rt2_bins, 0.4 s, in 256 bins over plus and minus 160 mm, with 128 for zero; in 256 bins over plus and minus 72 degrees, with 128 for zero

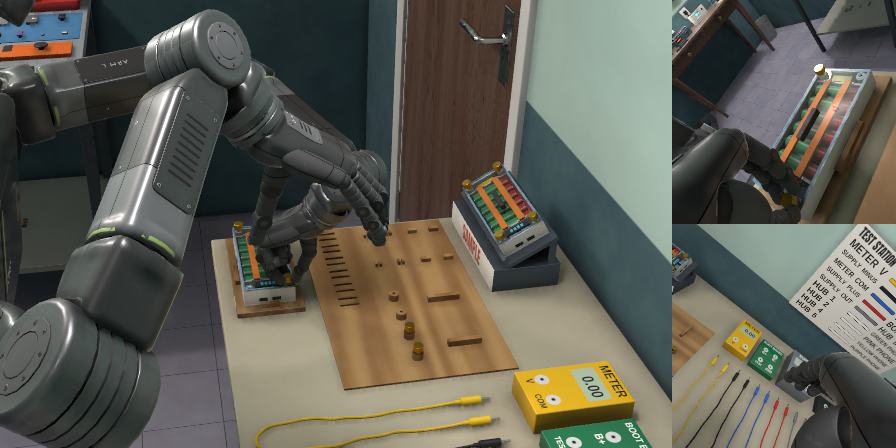R 435 -229 357, 0 0 -100, 100 0 0, 96, tips 15 -12 123, 21 106 124, 4 106 125, -13 107 122, -28 104 102. L 458 139 52, 0 0 -100, 85 -53 0, 5, tips 14 -37 124, 24 -57 125, 5 -58 125, -10 -43 56, -22 -42 51. Base. Camera 300 -1028 856, 16 84 -52, 98 -19 0

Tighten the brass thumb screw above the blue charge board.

0 128 128 128 128 128 128 0 128 128 128 128 128 128 128 128 128 128 128 128 128 128 128 127 128 128 128 128 145 237 128 140 132 129 120 131 128 122 131 128 128 128 128 128 128 128 128 128
